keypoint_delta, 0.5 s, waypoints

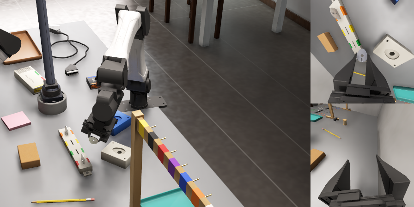R -539 910 1166, 49 38 -78, -71 -34 -61, 75. L -142 949 1261, -35 93 -5, 92 34 -19, 29. Camera 1031, 2 55 84, 100 -4 0

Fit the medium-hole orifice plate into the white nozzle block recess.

L551497477492494563508503501
